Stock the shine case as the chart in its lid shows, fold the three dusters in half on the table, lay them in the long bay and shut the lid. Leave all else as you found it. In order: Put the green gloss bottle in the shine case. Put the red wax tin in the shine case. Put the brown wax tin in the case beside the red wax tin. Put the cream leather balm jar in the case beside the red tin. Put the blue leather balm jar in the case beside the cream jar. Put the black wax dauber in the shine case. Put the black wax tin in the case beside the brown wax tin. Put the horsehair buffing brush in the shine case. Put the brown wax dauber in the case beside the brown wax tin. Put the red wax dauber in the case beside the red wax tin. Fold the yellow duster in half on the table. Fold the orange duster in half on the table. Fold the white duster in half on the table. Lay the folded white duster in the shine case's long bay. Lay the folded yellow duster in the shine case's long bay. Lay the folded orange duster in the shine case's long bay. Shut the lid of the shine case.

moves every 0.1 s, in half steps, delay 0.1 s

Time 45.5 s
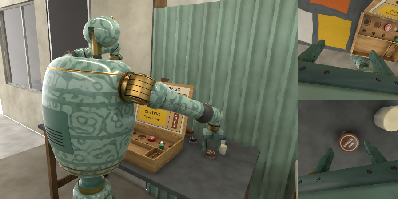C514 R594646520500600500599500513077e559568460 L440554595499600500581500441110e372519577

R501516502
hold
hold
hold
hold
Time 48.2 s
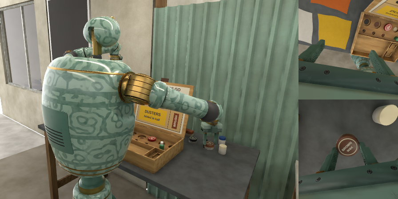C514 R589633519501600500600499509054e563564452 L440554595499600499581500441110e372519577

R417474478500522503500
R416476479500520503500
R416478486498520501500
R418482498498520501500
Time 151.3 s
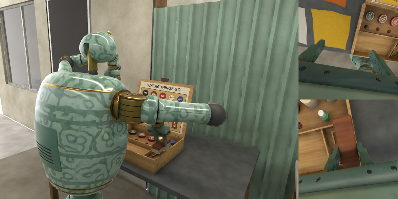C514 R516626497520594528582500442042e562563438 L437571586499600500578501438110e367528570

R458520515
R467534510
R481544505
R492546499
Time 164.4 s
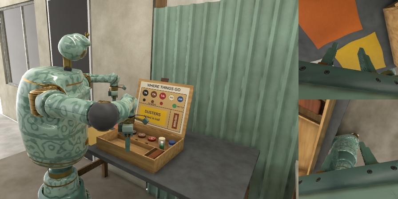C514 R475618469500600500507500400054e463554397 L433613626500600500524500403050e361560631

L488498497500496500500 B499505491
L490500497 B499504492
L493500498500498500500 B499504494
L492498496500498500500 B499503495
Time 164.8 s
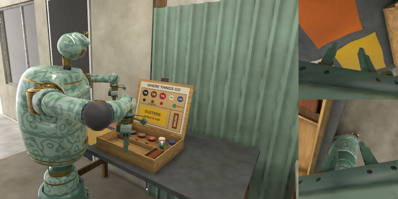C514 R474618468500600500504500400054e460554397 L433613626500600500524500403050e361560632

L492498499500498500500 B499502495
L494500499500498500500 B499502496
hold
L497500500 B500501499
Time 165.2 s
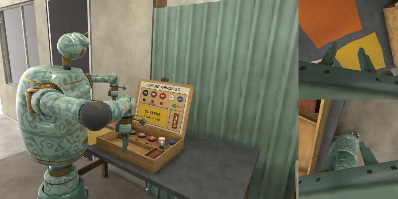C514 R473618468500600500503500400054e458554397 L433612626500600500524500403050e361560633

hold
hold
L504502502499504498500
L509504505499510496500
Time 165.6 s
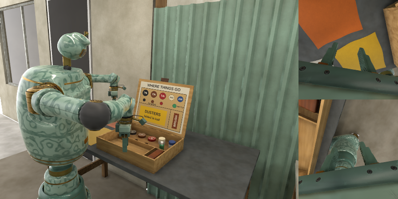C514 R473618468500600500503500400054e458554397 L433613626500600500524500403050e361560633

L515506509499514496500
L519508511498518494500
L523510513498522491500
L527512515497526490500
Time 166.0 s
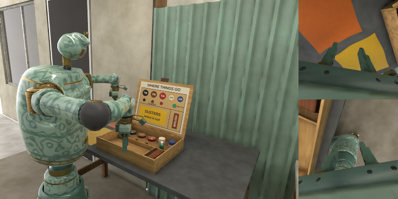C514 R473618468500600500503500400054e458554397 L437614628504600498512498401050e362562633

Re500502500 L529514518497530490500e510530500
L532514518497532487497
L533514520497532487500
L532514518497532487500
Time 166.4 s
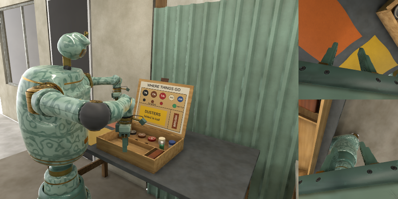C514 R473618468500600500503500400054e458554397 L443617631511599495492495400049e364567634

L532514518497534487500
L532514518497534487500e517524502
L532514518497532487500e520522503
L532514518497532487500e520520503
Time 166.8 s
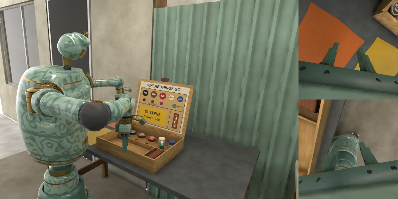C514 R473618468500600500503500400054e458554397 L450620635517598488467495406047e368571634

L532514518497532487500
L532514518497532487500
L533514517497534487500
L532514516497534487500
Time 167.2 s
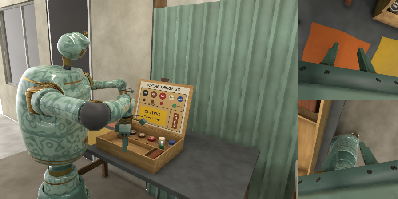C514 R473618468500600500503500400054e458554397 L457624640523595480443496418047e375574636

L536514507497530487500e533506507
L544516494497526490500
L553516480498516494500e548472516
L561516468e555452518
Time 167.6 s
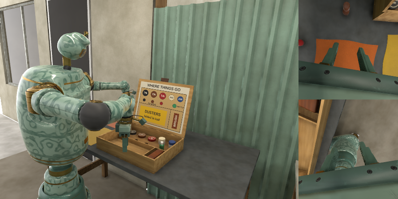C514 R473618468500600500503500400054e458554397 L466628640525593472426499433047e384572639

L563516461e561446516
L559514459502498499500e565444513
L551514461
L544510466
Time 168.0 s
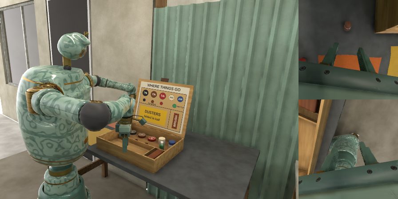C514 R473618468500600500503500400054e458554397 L479632632525593472426500433047e397561641

L535508473
L525506480
L514502489
hold
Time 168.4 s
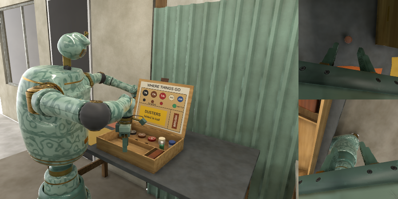C514 R473618468500600500503500400054e458554397 L486633628525593472426500433047e404558641

hold
hold
L499508498500500500497
L498516497500500500495
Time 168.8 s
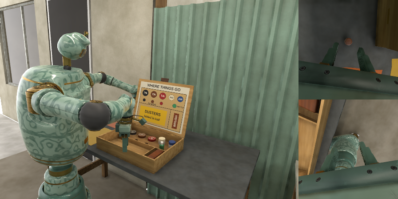C514 R473618468500600500503500400054e458554397 L487634627525593472426500433047e404557641

L498524497
L498530497
L502532496e518502497
L505530494e519504495
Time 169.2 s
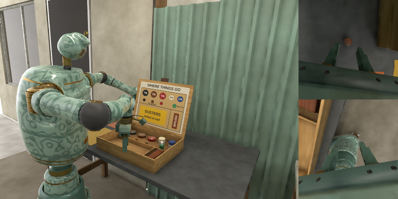C514 R473618468500600500503500400054e458554397 L486639627525593472426500433042e406557641

L505526494e516506495
L505518494e514504495
L502508496e506502498
L499502498
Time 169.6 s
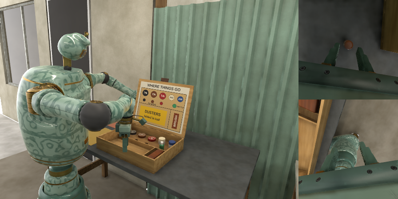C514 R473618468500600500503500400054e458554397 L488645625525593472426500433042e410558640

hold
hold
L500498500500500500494
hold
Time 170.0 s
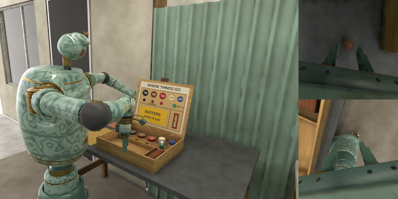C514 R473618468500600500503500400054e458554397 L488645625525593472426500433040e410558640

L499500498500500500494
hold
L500500500500500500494
L500498500
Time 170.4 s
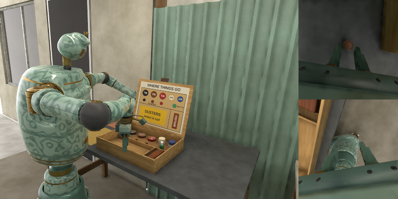C514 R473618468500600500503500400054e458554397 L488645625525593472426500433030e410558640

L500498500500500500494
hold
L497500500500500500494
hold
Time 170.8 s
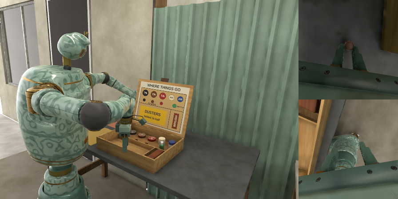C514 R473618468500600500503500400054e458554397 L488645625525593472426500433020e410558640

L500498500500500500494
L500498500
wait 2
L498486501
L495474504
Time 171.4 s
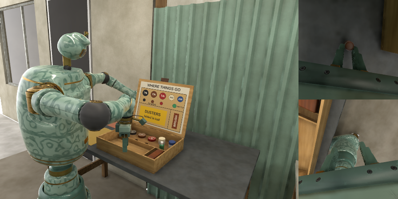C514 R473618468500600500503500400054e458554397 L488645625525593472426500433020e410558640

L486466508
L475466514
L460466523
L445470530
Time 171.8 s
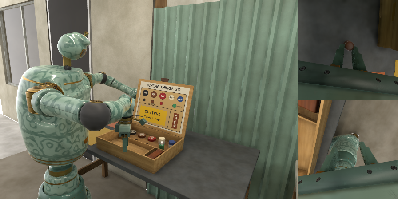C514 R473618468500600500503500400054e458554397 L484638627525593472426500433020e401558641

L434470536
L427468539
L426470532
L429472519e426512486
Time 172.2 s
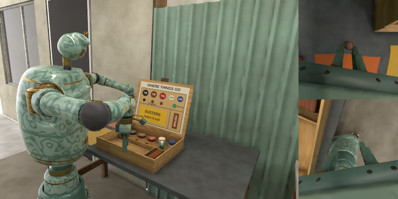C514 R473618468500600500503500400054e458554397 L472632634526593472426500433020e388559641

L432474497500496500500
L435478475500490500500
L438482452498486501500
L440484438498486501500e431498473
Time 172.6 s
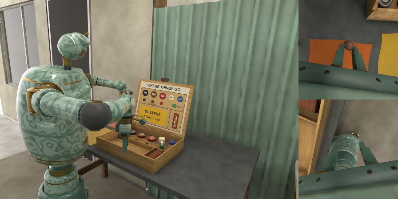C514 R473618468500600500503500400054e458554397 L457626635527593474429501430020e372561637

L442484431498486501500e433500469
L445484432498486501500e437494468
L457488432498486501500e454494473
L476490430498488501500e472494484
